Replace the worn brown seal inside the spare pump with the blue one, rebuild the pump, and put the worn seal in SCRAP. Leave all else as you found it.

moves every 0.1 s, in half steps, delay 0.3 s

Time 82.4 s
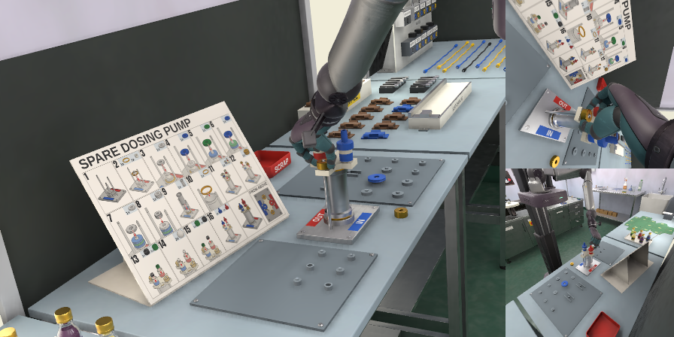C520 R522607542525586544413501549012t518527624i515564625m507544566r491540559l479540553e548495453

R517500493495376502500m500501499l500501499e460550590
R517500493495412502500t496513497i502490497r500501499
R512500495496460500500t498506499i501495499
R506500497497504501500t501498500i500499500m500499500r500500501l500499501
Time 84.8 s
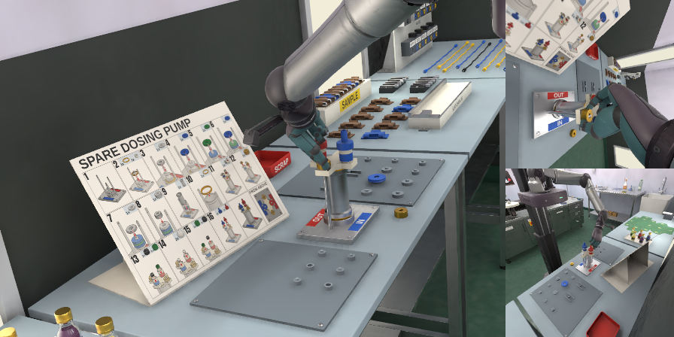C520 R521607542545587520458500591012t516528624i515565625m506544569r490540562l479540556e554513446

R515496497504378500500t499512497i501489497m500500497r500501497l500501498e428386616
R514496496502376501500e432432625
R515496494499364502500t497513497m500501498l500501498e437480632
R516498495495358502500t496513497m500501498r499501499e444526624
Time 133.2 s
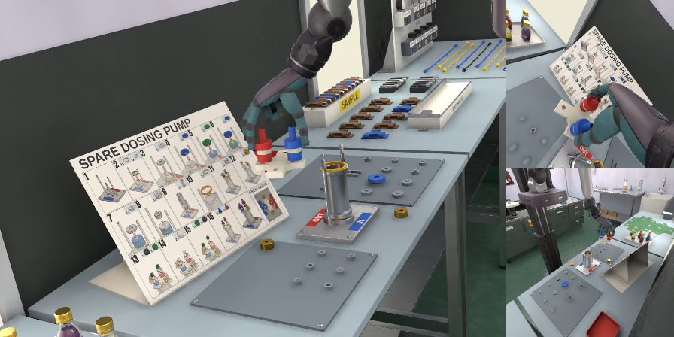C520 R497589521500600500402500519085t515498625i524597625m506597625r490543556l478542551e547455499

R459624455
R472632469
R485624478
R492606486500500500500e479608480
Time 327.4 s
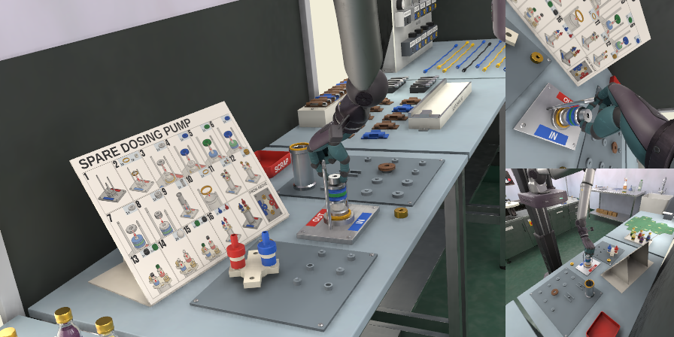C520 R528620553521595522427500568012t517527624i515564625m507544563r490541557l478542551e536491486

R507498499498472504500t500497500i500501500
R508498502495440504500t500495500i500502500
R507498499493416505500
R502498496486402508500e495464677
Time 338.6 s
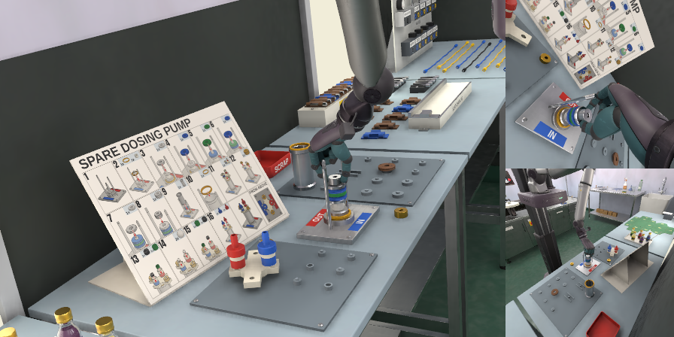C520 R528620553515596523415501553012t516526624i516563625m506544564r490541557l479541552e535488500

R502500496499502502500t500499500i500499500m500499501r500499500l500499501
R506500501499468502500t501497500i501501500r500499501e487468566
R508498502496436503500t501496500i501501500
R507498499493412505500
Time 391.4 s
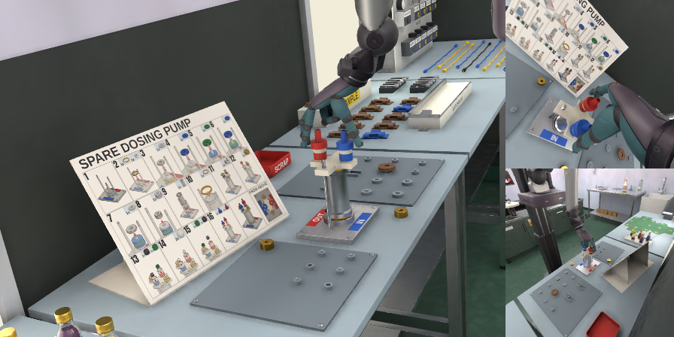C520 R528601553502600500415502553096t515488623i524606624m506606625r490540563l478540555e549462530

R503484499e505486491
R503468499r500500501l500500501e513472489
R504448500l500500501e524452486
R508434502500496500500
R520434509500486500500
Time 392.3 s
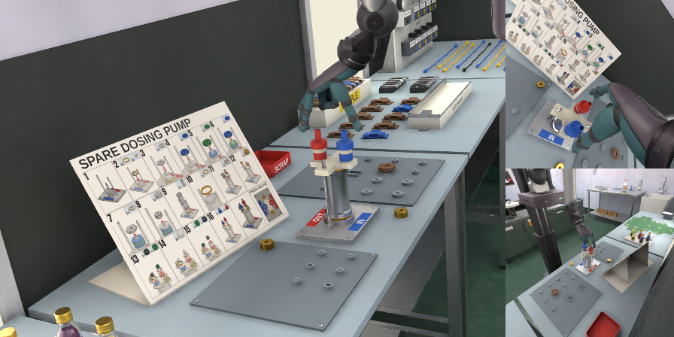C520 R530590554502600500413501549096t515488623i524606624m506606625r490540566l478540559e557450530

R605520546498430504500e581524619
R610544533498436504500
R606570515497450501500
R591596493497468501500
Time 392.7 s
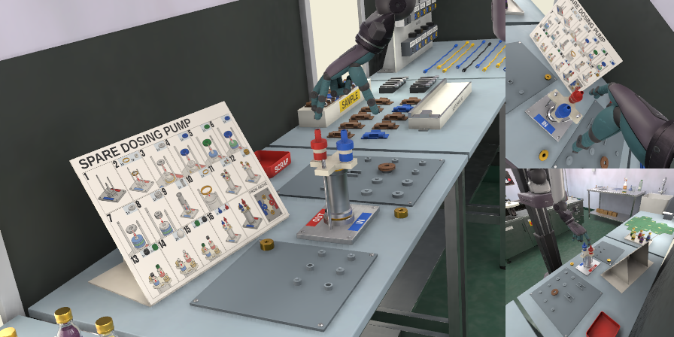C520 R542588561501600501402501520096t515488623i524606624m506606625r490540566l479540559e570449549

R571614482496488500500
R553626479491506500500
R535630485487520500500
R521626491484528500500
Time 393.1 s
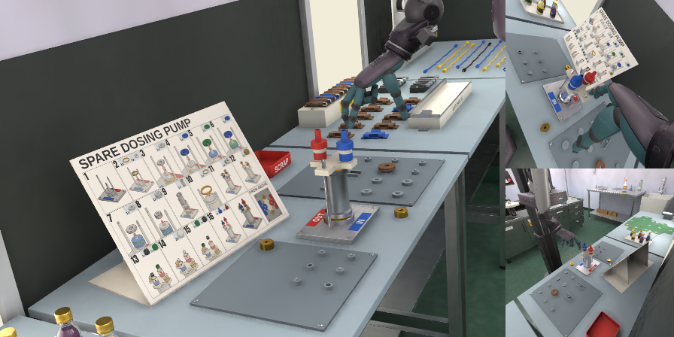C520 R556597564500600500400500495096t515488623i524606624m506606625r490540566l479540559e574459560

R511614497481530501500
R505590498486526501500
R504564500488520500500
R503536499
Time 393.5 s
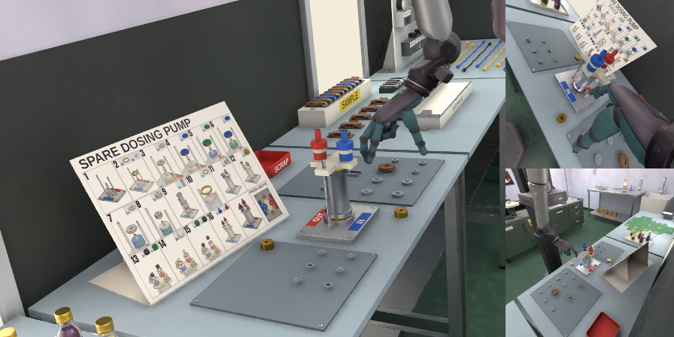C520 R563617561500600493400500501096t515488623i524606624m506606625r490540566l479540559e573480571

R503516499497506501500
hold
hold
hold
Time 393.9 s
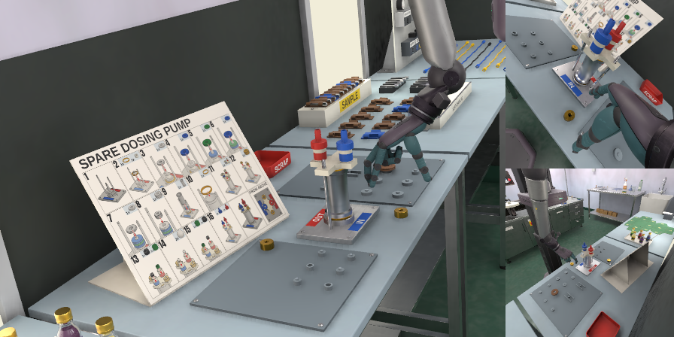C520 R563630561498599486401500514096t515488623i524606624m506606625r490540566l479540559e576494575

hold
hold
R499500497
R500500496
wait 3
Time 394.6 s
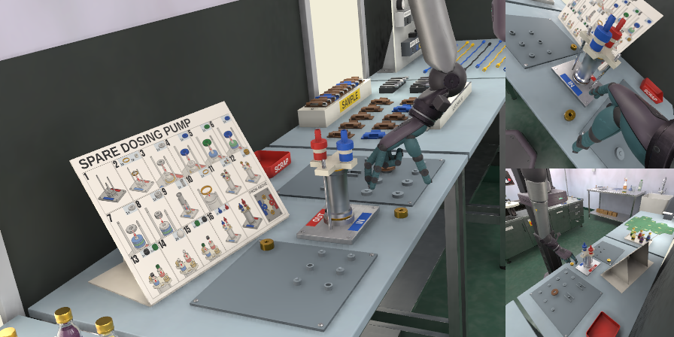C520 R563630561498599486401500514096t515488623i524606624m506606625r490540566l479540559e576494575

hold
Ri499500500m500497500
Ri496500500m499480498
Ri493500500m498453483
Ri493500499m500445459
Rm501462455
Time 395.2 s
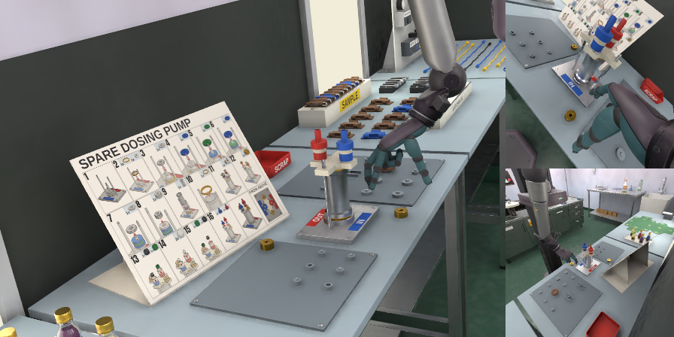C520 R563631560498599486401500514096t515488623i523606624m506604625r490540566l479540559e576494575

Rm502486469
hold
Rm500500496
hold
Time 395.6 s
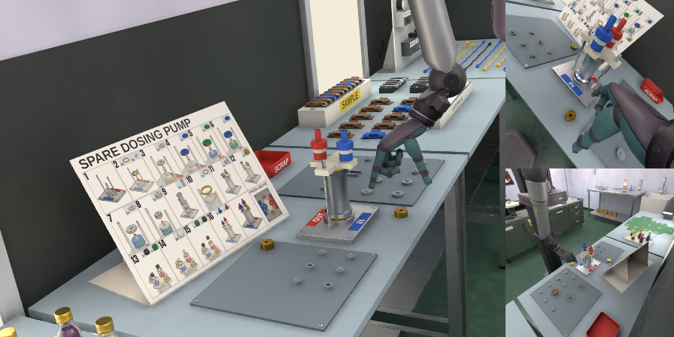C520 R563631560498599486401500514073t515488623i516605624m506546587r490540566l479540559e576494575

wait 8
R501504498496500500500t500506501i499488502
R501508498490500501500t500512501i499481502
R500514496486500501500t500514501i500483501
R501518494483500502500t500513500i500487500
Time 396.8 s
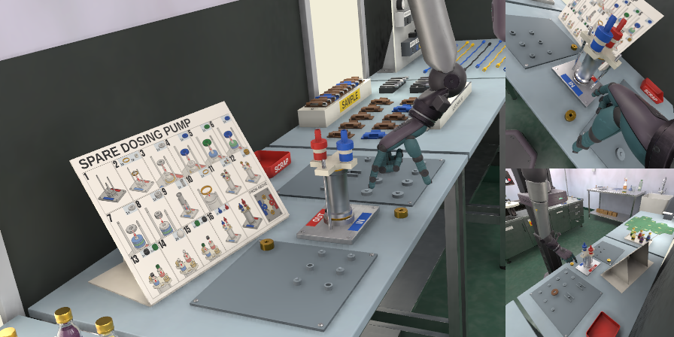C520 R563631560498599486401500514072t515488623i516605623m506544574r490540566l479540559e576495575

R499522493482500504500t500512500i500488500
R499524493479500505500t500513500i500487500
R499524493479500505500t500512500i500495500
R499524493479500505500t500511500i500495500
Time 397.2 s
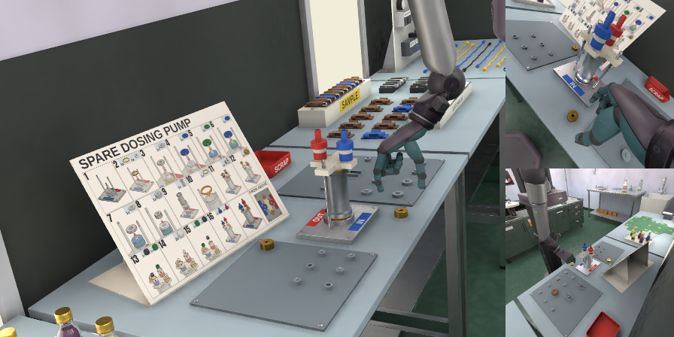C520 R563632560497598479401500514047t515503624i515585625m506544574r490540566l479540559e578497576

R501524494478500502500t500499500
R499524493478500502500t501503500i501491499m500500498r500500498l500500499
R499522493480500503500t500501500i500499500m501500500r500499500l500499501
R499520493483500502500t500508499i500495499m500500499r500500499l501500500
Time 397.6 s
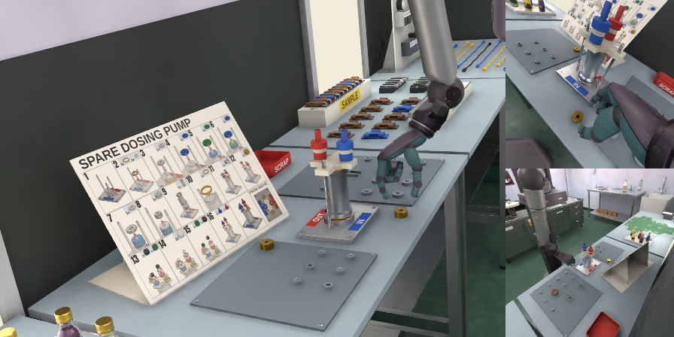C520 R563637558495594467401499514025t515519624i515574625m506544574r490540566l479540559e581504578

R501516494487500502500t499503500i499503501m500500501r500500501l501500501
R501514494490500501500t500504499i500497499r500501500
R503510495t500499500i500503500r500500501
R501510494i500502500
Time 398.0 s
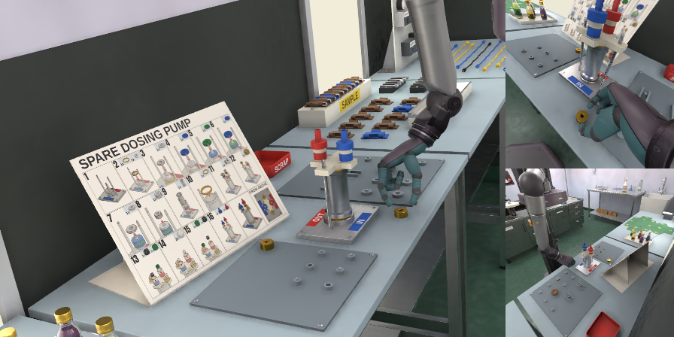C520 R562640557494590457401500514019t515522624i515569625m506544573r490540565l479539559e582509578

R501508494
R499508493
R501508494
R501508494t500504500i500496500
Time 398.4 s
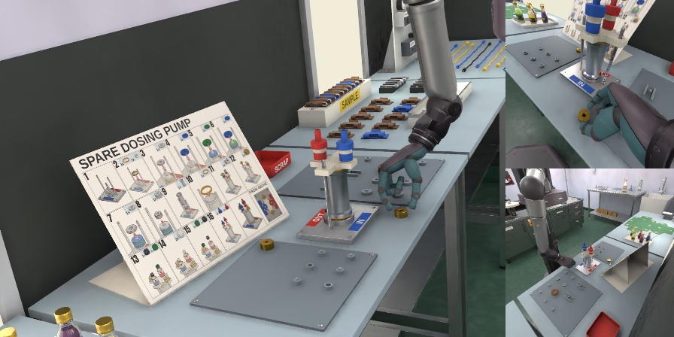C520 R562642556493588454401500514020t515522624i515571625m506544574r490540566l479539560e582512578

R501508494
R500508496t500504500i500496500
Rt500503500i500496500
Rt500503500i500496500
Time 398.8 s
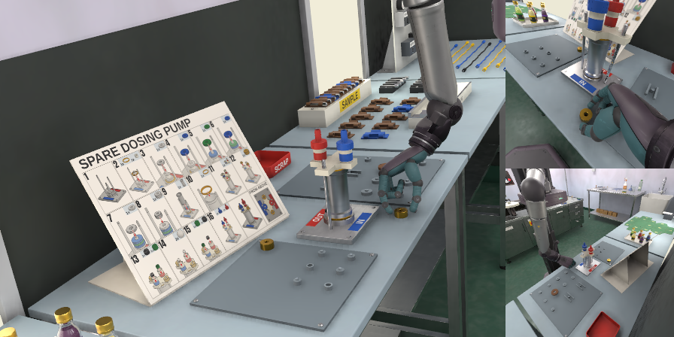C520 R562644555493588454401500514018t515524624i515570625m506544574r490540566l479539560e582513578

Ri499500500
Rt500502500i500497499
Rt500507499i501492498m500500498r500500498l500500498
Rt501512497i502487496m500500497r500500497
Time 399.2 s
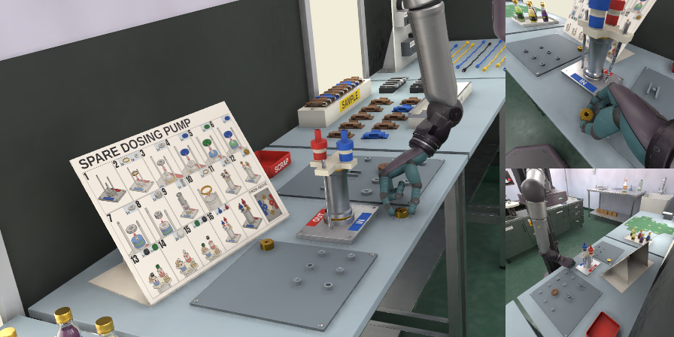C520 R562644555493588454401500514014t516526624i515567626m506544574r490540566l479539560e582514578

Rt500514496i502487496m500500497l500500497
Rm500500497r500500497
R500496496m500500497r500500497l501500498
R500488496i501488497m500500497r500500497l501501498
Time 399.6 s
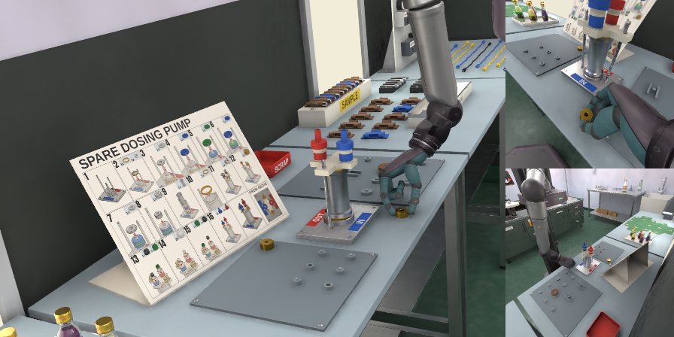C520 R562644555494588454401500514012t516527624i516564625m506544571r490540564l479539557e582514578

R501472498t500514497m500500497r500500497l501501498
R500452500t501509498i501492498m500500497l500500498
R501426503500496500500t501505499i501495499m500500497r500500497l500500498
R498402504500490500500i501494499r499501498
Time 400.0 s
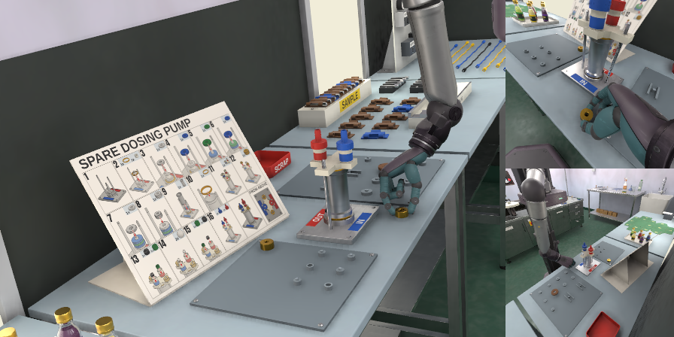C520 R562643554493588454401500514012t515528624i515565625m506544568r491540560l479540555e582512578

R496382507500484500500t501507498i501492498m500501498l500501499
R493368508499482502500t501509498i501490497r499501499l500501499e481372481
R486360508497478501500t501511498i501489497r500501499l500501499e481368469
R475360512498472499500t502512497i502488497m500500499r500501499l500501499
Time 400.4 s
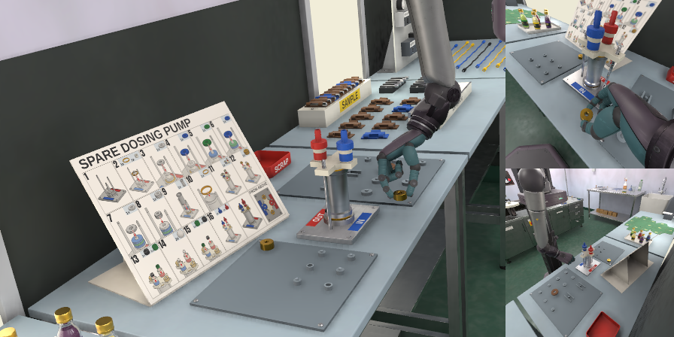C520 R562629555495589454401500510013t515527624i515566625m507544564r490541558l479540553e579499577

R452374517498464499500t502514496i502487496r500501499
R420400522500454500500r500501499
R396432528500448500500r500501499
R383460527500446500500t501513497r500501499
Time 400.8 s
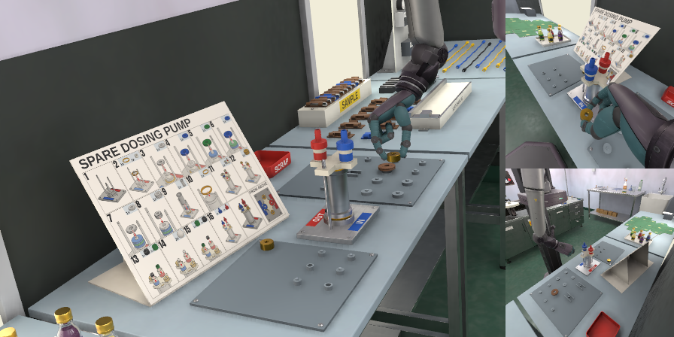C520 R559610557501588453400500498013t515527624i515565625m507545563r490542557l478542552e577483573

R394480524498454499500
R415492518498464499500
R444496511500476500500
R470498504
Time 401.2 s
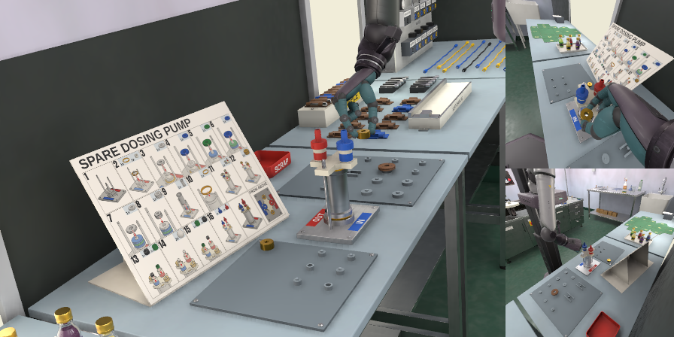C520 R541599562515588455405500468012t515527624i515565625m507545563r490543556l478542551e565475562

hold
hold
hold
hold
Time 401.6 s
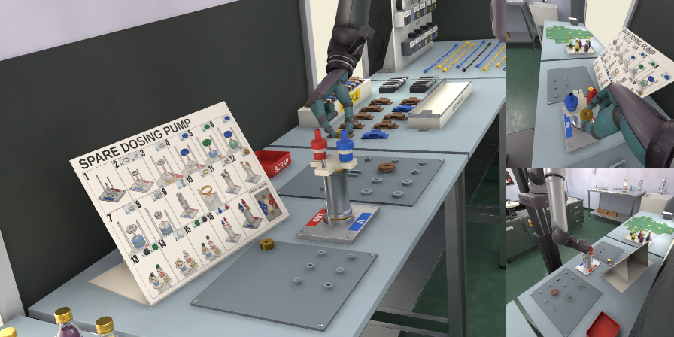C520 R534599564520588457409500458012t515527624i515565625m507545563r490543556l478542551e561478559

R499510502
R496522503
R496526503
R499522502
R502516501
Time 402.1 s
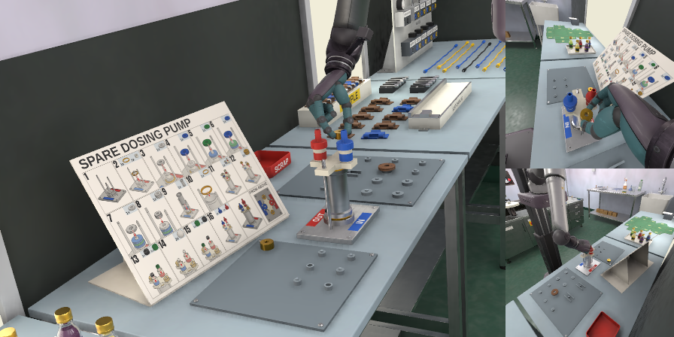C520 R534600564520588457409500458012t515527624i515565625m507545563r490543556l478542551e560480559

R503512499
hold
R501504498
hold
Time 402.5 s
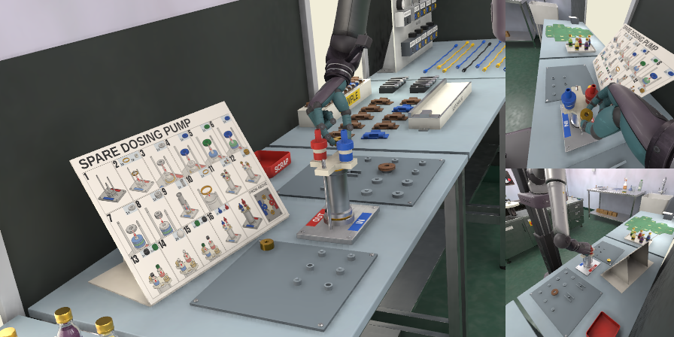C520 R534603564520588457409500458012t515527624i515565625m507545563r490543556l478542551e560482560

hold
hold
R500504500
R500508500
